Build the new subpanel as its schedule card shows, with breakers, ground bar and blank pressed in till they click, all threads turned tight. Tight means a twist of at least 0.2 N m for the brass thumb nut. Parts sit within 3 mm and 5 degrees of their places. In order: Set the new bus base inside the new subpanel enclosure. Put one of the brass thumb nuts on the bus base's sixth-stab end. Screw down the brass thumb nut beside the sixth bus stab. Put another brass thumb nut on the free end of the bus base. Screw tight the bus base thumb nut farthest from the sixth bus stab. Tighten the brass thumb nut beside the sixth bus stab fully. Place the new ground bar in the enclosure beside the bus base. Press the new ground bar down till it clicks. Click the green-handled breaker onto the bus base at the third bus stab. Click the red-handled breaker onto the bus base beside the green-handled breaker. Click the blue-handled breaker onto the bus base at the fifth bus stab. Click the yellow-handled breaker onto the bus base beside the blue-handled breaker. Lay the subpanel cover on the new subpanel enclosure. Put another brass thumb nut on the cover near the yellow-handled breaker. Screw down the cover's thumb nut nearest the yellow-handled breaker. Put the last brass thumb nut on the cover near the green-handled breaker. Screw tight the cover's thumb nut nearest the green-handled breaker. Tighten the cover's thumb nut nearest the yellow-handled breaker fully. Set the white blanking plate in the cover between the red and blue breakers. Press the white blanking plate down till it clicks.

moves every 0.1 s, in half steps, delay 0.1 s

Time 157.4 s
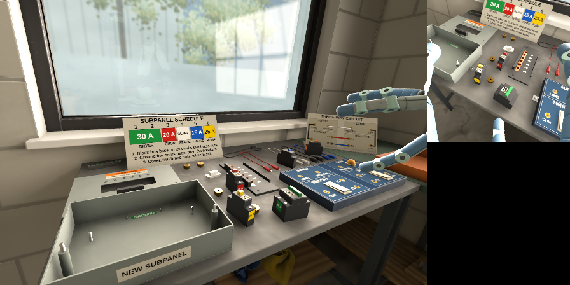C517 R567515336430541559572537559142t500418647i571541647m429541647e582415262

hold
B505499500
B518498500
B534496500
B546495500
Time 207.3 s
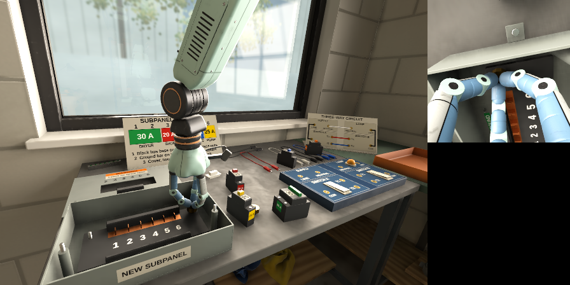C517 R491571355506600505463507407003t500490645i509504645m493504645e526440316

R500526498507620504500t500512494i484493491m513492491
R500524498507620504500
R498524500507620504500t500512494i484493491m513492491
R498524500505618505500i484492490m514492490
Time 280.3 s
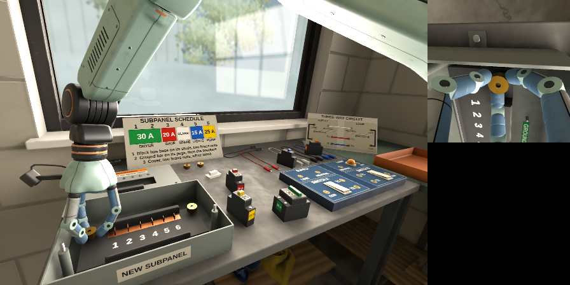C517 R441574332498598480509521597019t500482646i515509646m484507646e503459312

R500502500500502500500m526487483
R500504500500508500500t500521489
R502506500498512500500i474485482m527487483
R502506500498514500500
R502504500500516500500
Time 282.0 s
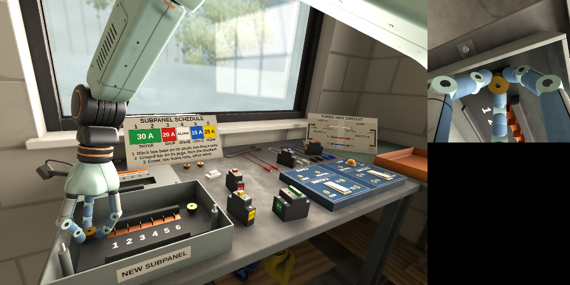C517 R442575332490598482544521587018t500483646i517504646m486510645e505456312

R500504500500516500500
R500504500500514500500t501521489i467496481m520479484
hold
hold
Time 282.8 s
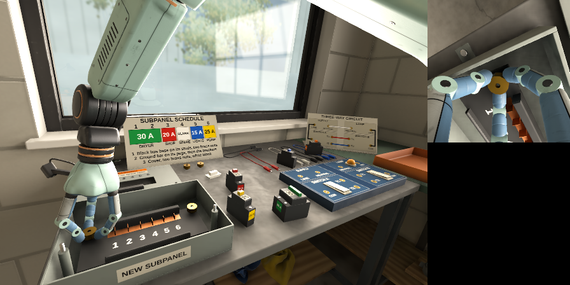C517 R442575332490598482546520586019t500482646i516506646m485509646e505455312

R500502500t500496500i504501500m498503500
R500502500500498500500t500492500i508504500m495504500
R500502500t500492500i508507500m493505500
Rt500496500i507508500m492505501
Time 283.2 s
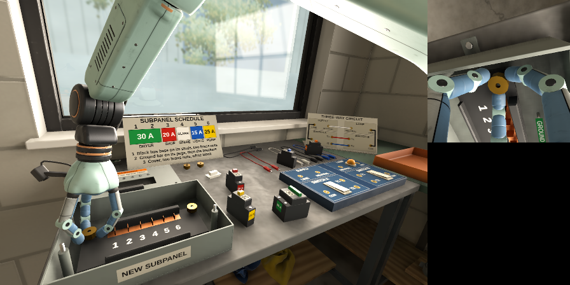C517 R442574332493598480532521592027t500477647i520507646m482510646e505457312

Ri504507500m493504501
Ri504506500m493504502
R499500504500496500500i504506501m493503502
R499500506500474500500i504506501m493503503
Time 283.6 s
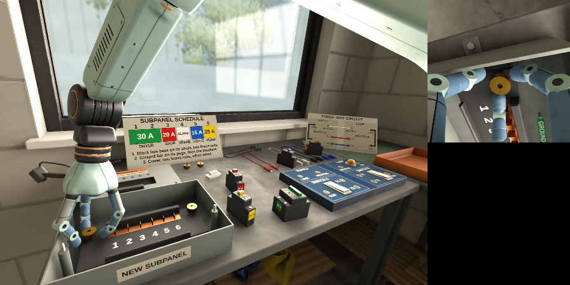C517 R442575331493598481532521593035t500473647i522511646m479513645e504457312

R497500505498454500500t500506500i498501501m499500502
R495500503498464500500t500512500i492494501m508496501
Rt500511500i491493500m510496500
R500502500t500505500i495496500m511496500
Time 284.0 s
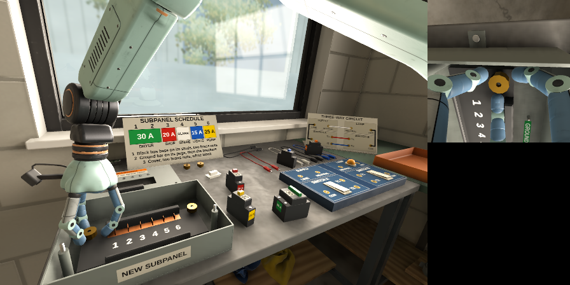C517 R442574332498598479510521597031t500479647i521513647m477511647e503459312

Rt500499499i494496499m506499500
Rt500504498i497498499m502500499
Rt500513495i488493494m511495494
Rt500521491i479488487m521490488
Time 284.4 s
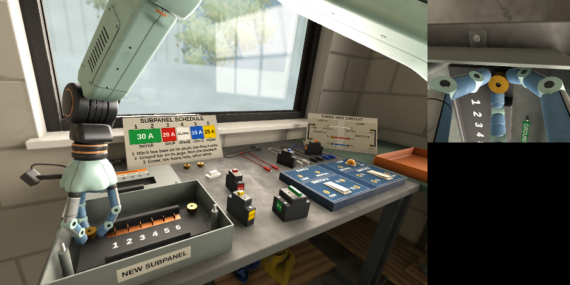C517 R442574332498598479509521597022t500480647i516509647m483508647e503459312

Rt500525487i473485481m526487482
R500504502500504500500t500523487i473484481
R500506502500512500500m525487483
R500506502500516500500i474485482m524488484
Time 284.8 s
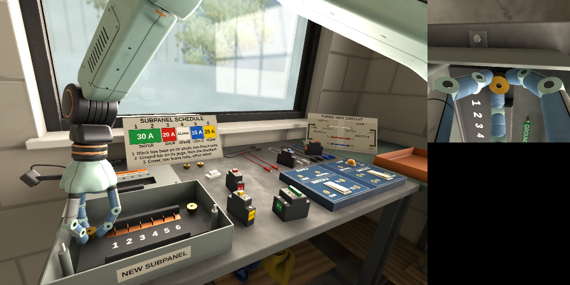C517 R442574332498598479510521597018t500483647i515509646m485507646e503459312

R500506502500514500500
R500506502500514500500
R500506502500516500500
R500506502500516500500
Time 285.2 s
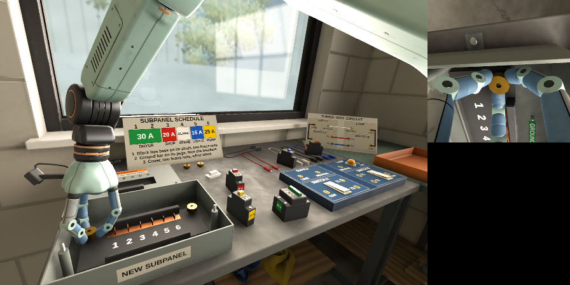C517 R442575332495598480520521596018t500483647i516507646m485508645e504458312

R500504502500516500500i472488482m523485485
R500504502500516500500
R500506502500514500500
R500504502500514500500i471490482m521483485
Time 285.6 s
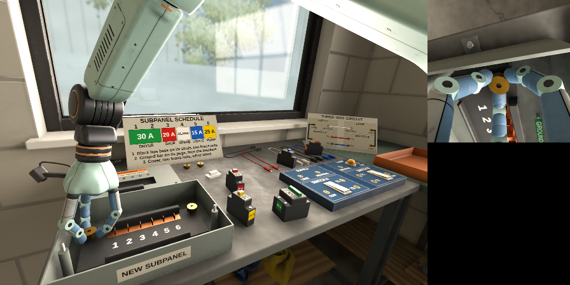C517 R442575332493598480531521593018t500483647i516506646m486509645e505457312

R500504502498516500500
R500504502498516500500
R500504502500516500500
R500504502500516500500t501523487i470493482m520481485
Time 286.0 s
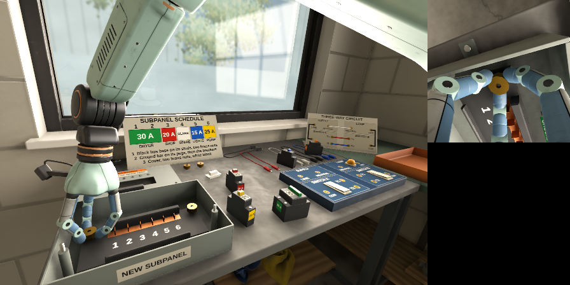C517 R442575332491598481541521589018t500483647i517505646m486510645e505456312

R500504502500516500500
R500504502500516500500
R500504500500514500500t501523487i469495482m518479485
R500504502500510500500
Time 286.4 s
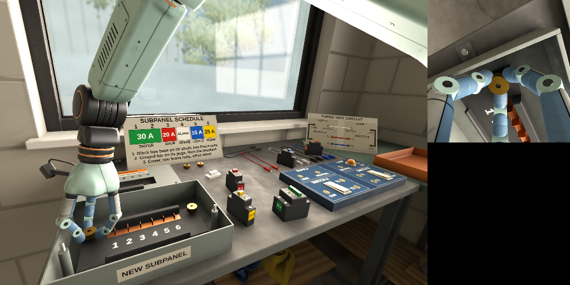C517 R442575332489598482550521584018t500483647i517504646m487510645e506455312

Rt501523487i468497482m517477485
hold
hold
R500502502500474500500t501512494i483497492m511490494
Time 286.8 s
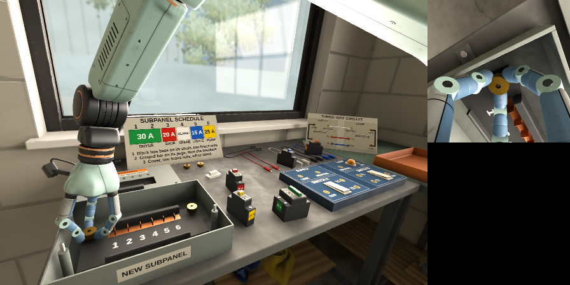C517 R442575332488598483553521582018t500483647i516504646m486510645e506455312

R500500502500452500500t500501500i500499500m501500500
R500500502500464500500t500498500i502500500m499502500
Rt500497500i504501500m498503500
Rt500492499i507505500m494505500
